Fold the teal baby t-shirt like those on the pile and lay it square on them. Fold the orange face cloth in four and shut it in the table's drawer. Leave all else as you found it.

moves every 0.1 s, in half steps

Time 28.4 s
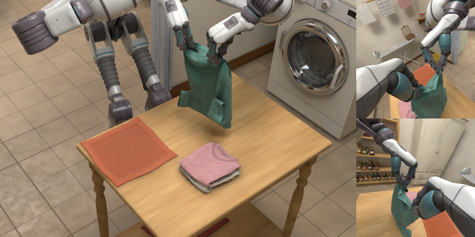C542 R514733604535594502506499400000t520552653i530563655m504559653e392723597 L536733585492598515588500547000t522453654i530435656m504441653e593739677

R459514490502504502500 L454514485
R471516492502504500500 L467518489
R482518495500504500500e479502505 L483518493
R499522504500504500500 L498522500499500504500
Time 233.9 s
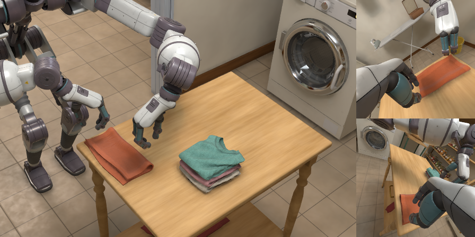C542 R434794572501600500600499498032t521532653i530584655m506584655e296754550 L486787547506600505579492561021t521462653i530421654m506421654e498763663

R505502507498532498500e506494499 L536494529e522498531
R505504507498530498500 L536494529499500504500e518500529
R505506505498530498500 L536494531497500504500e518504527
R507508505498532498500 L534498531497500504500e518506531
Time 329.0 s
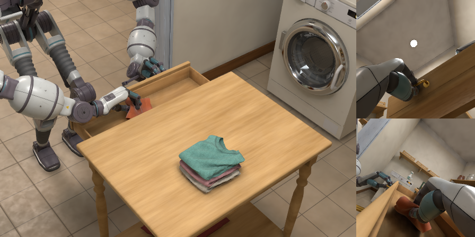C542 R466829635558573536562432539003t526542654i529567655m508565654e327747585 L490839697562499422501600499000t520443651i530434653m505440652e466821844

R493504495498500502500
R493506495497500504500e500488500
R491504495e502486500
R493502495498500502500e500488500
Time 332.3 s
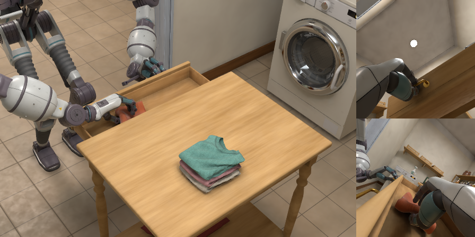C542 R458835629551580532567440543036t521530653i530586654m506586654e324743585 L490839697562499422501600500000t520443651i530434653m505440652e466821844

R498500500
hold
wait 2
Re494508499
Re478528499
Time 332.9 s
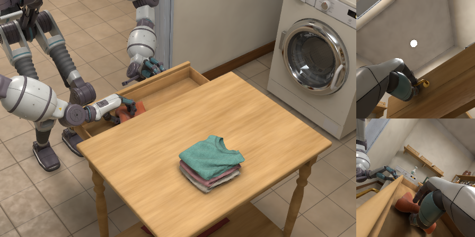C542 R457835629551580532567440543035t522530653i530585654m506585654e323743585 L490839697562499422501600499000t520443651i530434653m505440652e466821844

Re474540498
R500498500e472544500
R500500502e469548502
Re475542503
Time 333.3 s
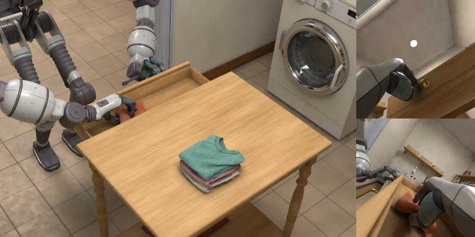C542 R457835629551580532567440543035t522530653i530585654m506585654e318752585 L490839697562499422501600500000t520443651i530434653m505440652e466821844

Re477542503
R500498502e475546504
Re477542505
Re481540505
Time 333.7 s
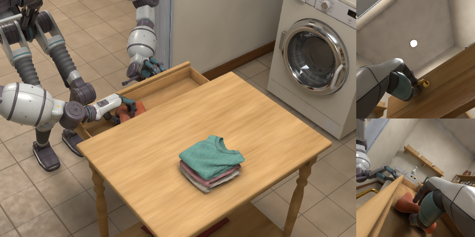C542 R457835628550580532568440543035t522530653i530585654m506585654e313760586 L490839697562499422501600500000t520443651i530434653m505440652e466821844

Re481542507
Re483542508
Re485540508
R500500502e482544510
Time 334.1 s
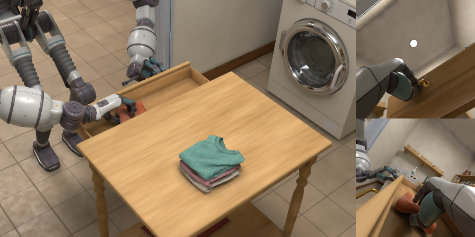C542 R457835628550580532568440543035t522530653i530585654m506585654e309769587 L490839697562499422501600500000t520443651i530434653m505440652e466821844

R502498502e484546512
Re484546512
Re484544512
R500498502e486548514
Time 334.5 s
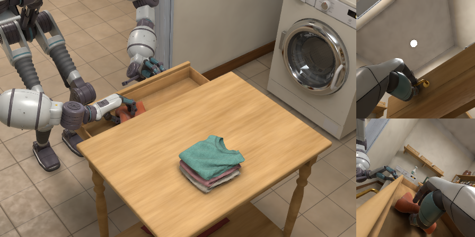C542 R457835628550580532568441543035t522530653i530585654m506585654e306778590 L490839697562499422501600500000t520443651i530434653m505440652e466821844

R500496502500500498500e486548516
Re488544514
R494500497
R489498492
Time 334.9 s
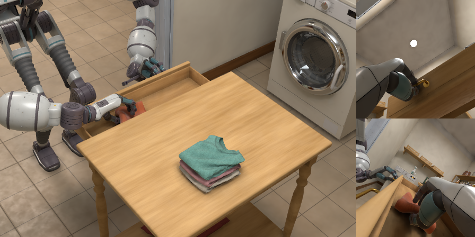C542 R457835628551580532567440543035t522530653i530585654m506585654e304786592 L490839697562499422501600500000t520443651i530434653m505440652e466821844

R482494487
R476494484500502500500
R470492482
R471488480
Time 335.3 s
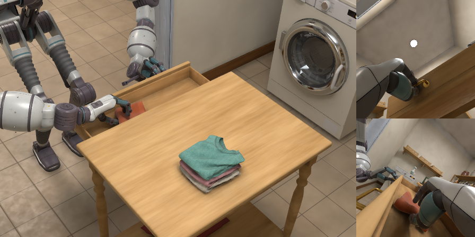C542 R451833624551580531568440543035t522530653i530585654m506585654e299785593 L490839697562499422501600499000t520443651i530434653m505440652e466821844

R472484482497502504500
R474478486497502510500
R475468488494502511500
R477464489492502511500
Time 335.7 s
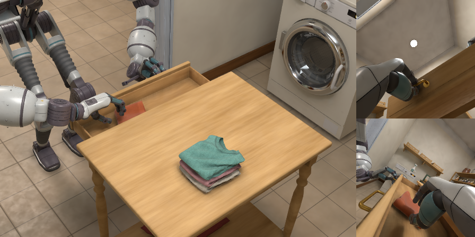C542 R446829621547584528572446543035t522530653i530585654m506585654e294777592 L490839697562499422501600499000t520443651i530434653m505440652e466821844

R481460489492502511500
R483458490492504513500
R485458490492506513500
R485458490492506515500
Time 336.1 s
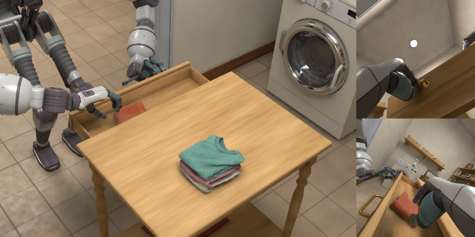C542 R442821619540589522578455543035t522530653i530585654m506585654e292764590 L490839697562499422501600499000t520443651i530434653m505440652e466821844

R485460490494506515500
R487458490494508515500
R487460490494508515500
R489458492492508515500
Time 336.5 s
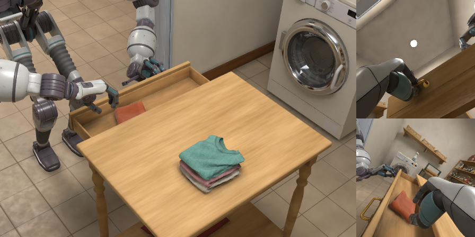C542 R439813616530594516585466541035t522530653i530585654m506585654e292749589 L490839697562499422501600499000t520443651i530434653m505440652e466821844

R489458492492508515500
R491458493492508515500
R491458493492508515500
R493458493494508515500
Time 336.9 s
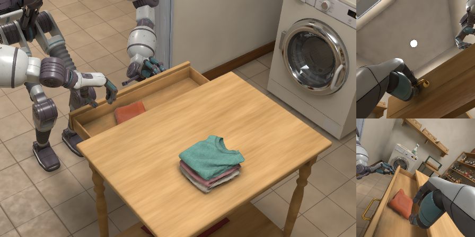C542 R437804614521597509590477537035t522530653i530585654m506585654e293736589 L490839697562499422501600499000t520443651i530434653m505440652e466821844

R495462495494506513500
R496468497494504511500
R496476497495504509500
R498482498
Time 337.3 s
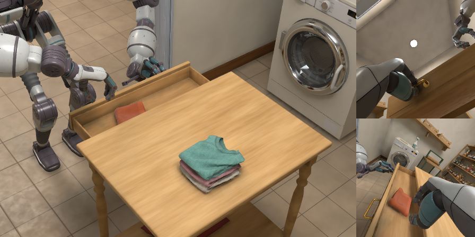C542 R436798613514599505593486534035t522530653i530585654m506585654e295728590 L490839697562499422501600499000t520443651i530434653m505440652e466821844

hold
R498498500500500502500
hold
R500498502
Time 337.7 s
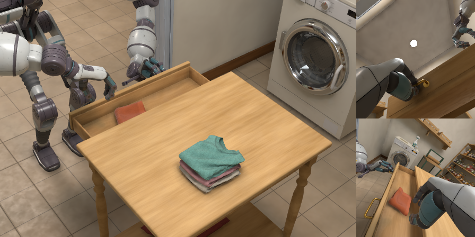C542 R436798613513599505593487534035t522530653i530585654m506585654e295727590 L490839697562499422501600499000t520443651i530434653m505440652e466821844

hold
L500494500
L503494496
L509494491
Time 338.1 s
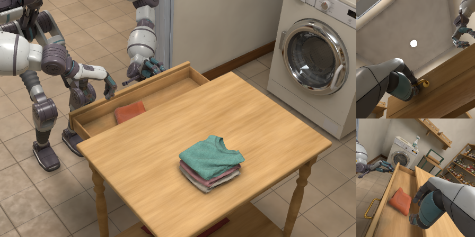C542 R436798613513599505593487534035t522530653i530585654m506585654e295727590 L491838696562499422501600499000t520443651i530435653m505440652e466822844

L515496482
L522496475
L527496468
L529496464
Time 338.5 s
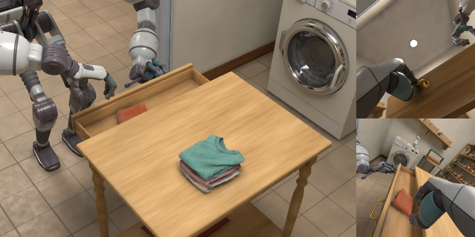C542 R436798613513599504593487534035t522530653i530585654m506585654e295727590 L494838692562498421501600499000t520443651i530435653m505440652e467824841

L529496464
L527496466
L527496466
L527496466
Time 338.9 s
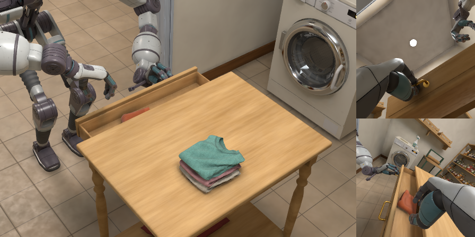C542 R436798613513599504593487534035t522530653i530585654m506585654e295727590 L499838686562498421501600499000t520443651i530435653m505440652e468827836

L527496466
L527494466
L527494466
L527494466
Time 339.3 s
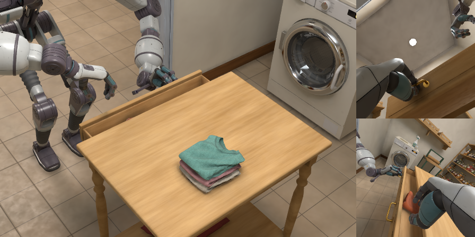C542 R436798613513599504593487534035t522530653i530585654m506585654e295727590 L504838680562498421501600499000t520443651i530435653m505440652e470830831

L527494466
L527494466
L527494466
L527494464
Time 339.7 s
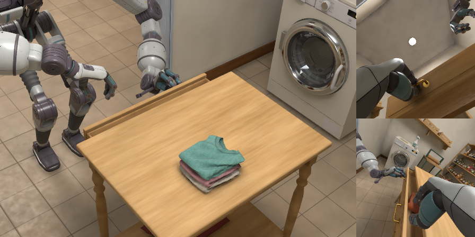C542 R436798613513599504593487534035t522530653i530585654m506585654e295727590 L508838674562498421501600499000t520443651i530435653m505440652e471833826

L527494464
L527494466
L527494466
L527494466
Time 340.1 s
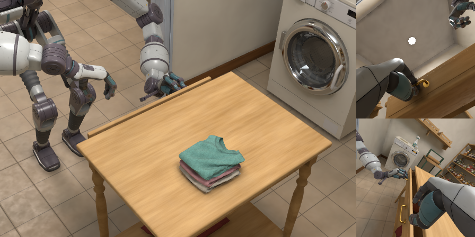C542 R436798613513599504593487534035t522530653i530585654m506585654e295727590 L513838667562498421501600499000t520443651i530435653m505440652e472835820

L527494466
L525494469
L522494473
L517494478
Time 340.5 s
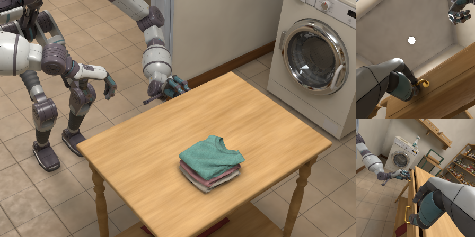C542 R436798613513599504593487534035t522530653i530585654m506585654e295727590 L517838662561498421501600499000t520443651i530435653m505440652e474837815

L512494484
hold
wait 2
L505494493
L508494489
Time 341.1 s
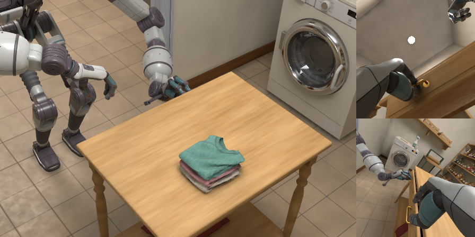C542 R436798613513599505593487534035t522530653i530585654m506585654e295727590 L518838661562499421501600499000t520443651i530435653m505440652e474837814

L510494487
L510494487
L510494487500498500500
L510494487
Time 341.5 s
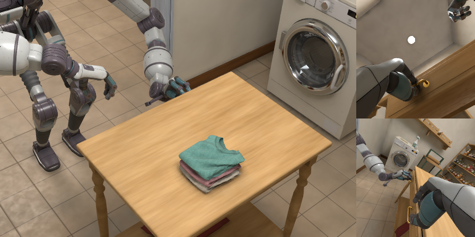C542 R436798613513599505593487534035t522530653i530585654m506585654e295727590 L519838660562498421501600499000t520443651i530435653m505440652e474838812

L510494487
L510494487
L510494487
L510494485
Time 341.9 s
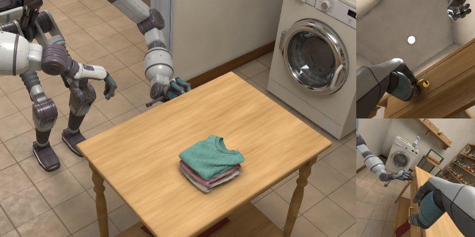C542 R436798613513599504593487534035t522530653i530585654m506585654e295727590 L520838659562498421501600499000t520443651i530435653m505440652e475838811

L510494485
L510494487
L510494487
L510494487
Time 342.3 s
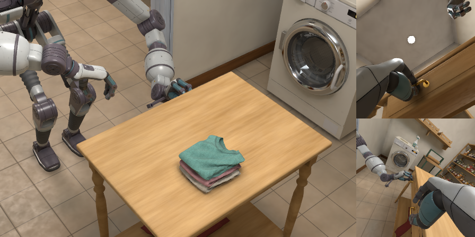C542 R436798613513599505593487534035t522530653i530585654m506585654e295727590 L521838657562498421501600499000t520443651i530435653m505440652e475839809

L510494487
L510494487
L512494486
L512494486
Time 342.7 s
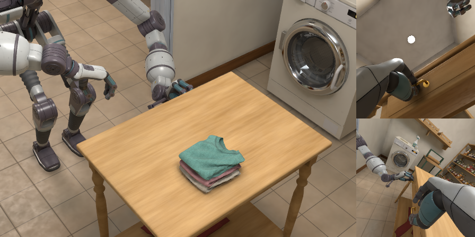C542 R436798613513599504593487534035t522530653i530585654m506585654e295727590 L523838655562498421501600499000t520443651i530435653m505440652e475839808

L510494487
L510494487502498502500
L510494487
L510494487
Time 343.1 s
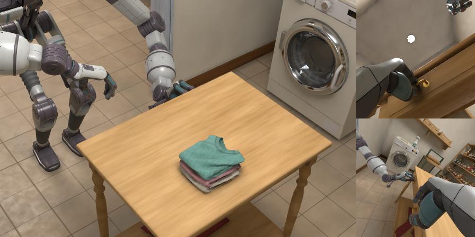C542 R436798613513599504593487534035t522530653i530585654m506585654e295727590 L524838654562499422500600499000t519443651i530435653m505440652e476840806

L510496487
L512496488
L512494488
L510494487
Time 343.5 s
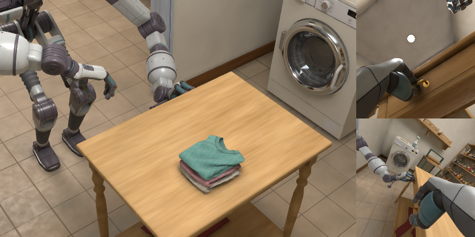C542 R436798613513599504593487534035t522530653i530585654m506585654e295727590 L525838652562499422500600499000t520443651i530435653m505440652e476840805

L510496489
hold
hold
L505496495t506471486i499520491
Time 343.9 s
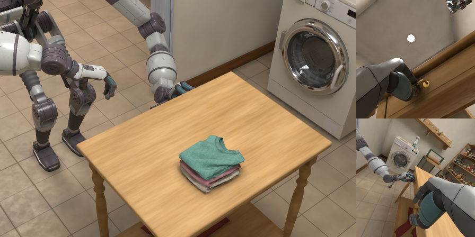C542 R436798613513599505593487534035t522530653i530585654m506585654e295727590 L525838652562499422501600499000t519443651i530435653m505440652e476840804

L503496496t505483492i499511495m500499499
L504496499t503505500i500496500m499489502
L504496501t503519502i501487501m501483502
L500496502t502519503i501487502m501488502
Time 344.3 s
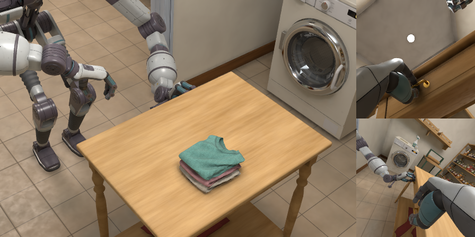C542 R436798613513599505593487534035t522530653i530585654m506585654e295727590 L526838652562499422500600499004t521452651i529429653m505428653e476840804

L497500504t502516503i501488502m501490502
L498500502t500508501m500493502
L497500504t500503500i500499500m500493502
Lm500493501
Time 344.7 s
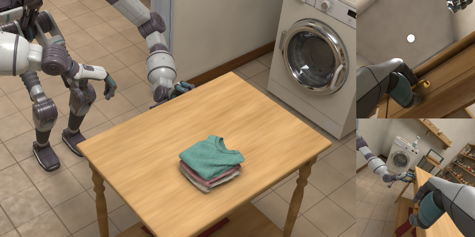C542 R436798613513599505593487534035t522530653i530585654m506585654e295727590 L525838653562499422500600499022t521464653i530420655m506423654e476840805

Lt500499500m500494501
Lm500494501
hold
Lm500494502
L500496500502500498500
Lm500494502
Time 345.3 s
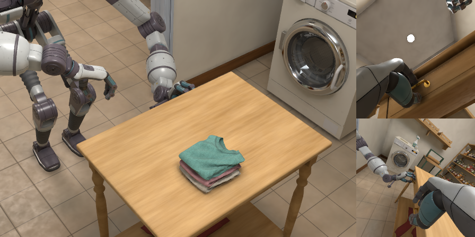C542 R436798613513599505593487534035t522530653i530585654m506585654e295727590 L525838653563499422501600500021t521463653i530421655m506422654e476840805

Lm500493502
L500496498500500500500
hold
L498496500
L498496502m499492502
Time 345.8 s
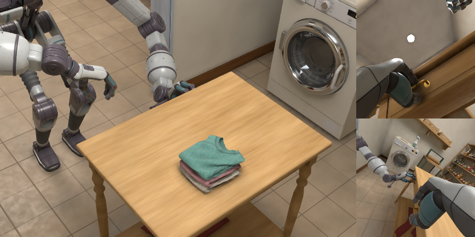C542 R436798613513599505593487534035t522530653i530585654m506585654e295727590 L525838653563499422501600499021t521463653i530421655m506422654e476840805

L495496505
L493496507
L493498509
L493498509m500493502
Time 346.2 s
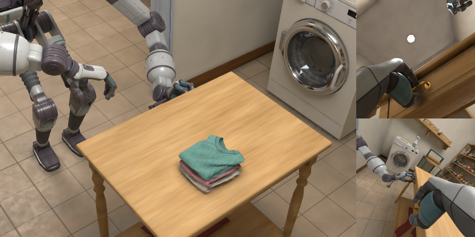C542 R436798613513599505593487534035t522530653i530585654m506585654e295727590 L524838654563499422501600500022t521463653i530421655m505420655e476839807

L493498509
L493500509m500496501
L493502509m501500500
L493502509m500505499
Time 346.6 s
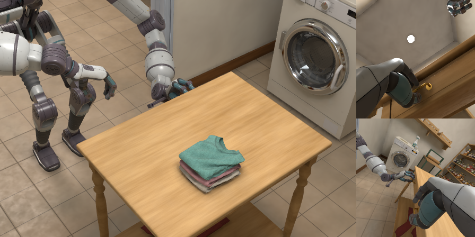C542 R436798613513599505593487534035t522530653i530585654m506585654e295727590 L522838656563499422501600500025t521463653i530421655m506414656e475839809

L493500509m500506499
L493500509m500505499
L493500509
L493500509m500501499
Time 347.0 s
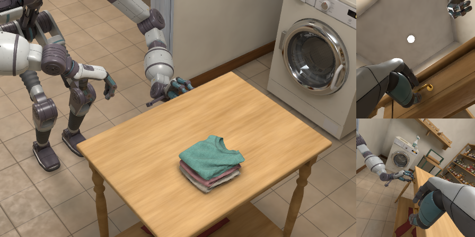C542 R436798613513599505593487534035t522530653i530585654m506585654e295727590 L521838658563500422501600500022t521463653i530421655m506420655e475838811

L493500509
L493500509
L493500509
L493500509
